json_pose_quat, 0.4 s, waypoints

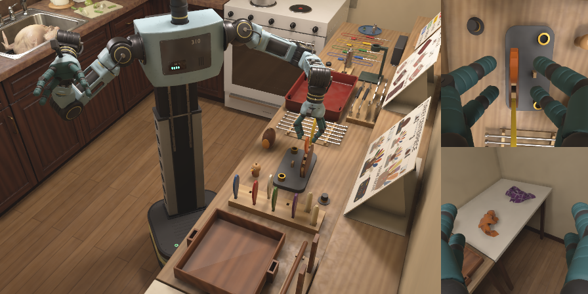R 436 -450 550, 95 -19 -24, -23 -97 -12, 112, tips 19 -66 131, 19 66 131, -19 66 131, -19 -66 131. L 489 338 224, 18 -17 -97, -69 -72 -1, 36, tips 19 26 131, 19 -26 131, -19 -26 131, -19 26 131. Base. Camera 1558 -401 1168, -74 27 -62, 35 94 -1
{"right": {"position": [0.436, -0.450, 0.550], "rotation": [0.022, 0.778, -0.129, 0.615], "gripper": 0.112, "thumb": [0.019, -0.066, 0.131], "index": [0.019, 0.066, 0.131], "middle": [-0.019, 0.066, 0.131], "ring": [-0.019, -0.066, 0.131]}, "left": {"position": [0.489, 0.338, 0.224], "rotation": [0.043, 0.921, -0.370, 0.117], "gripper": 0.036, "thumb": [0.019, 0.026, 0.131], "index": [0.019, -0.026, 0.131], "middle": [-0.019, -0.026, 0.131], "ring": [-0.019, 0.026, 0.131]}, "base": [0.000, 0.000, 0.000]}

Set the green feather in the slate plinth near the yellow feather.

{"left": {"position": [0.481, 0.345, 0.281], "rotation": [0.043, 0.921, -0.370, 0.112], "thumb": [0.019, 0.027, 0.131], "index": [0.019, -0.027, 0.131], "ring": [-0.019, 0.026, 0.132]}}
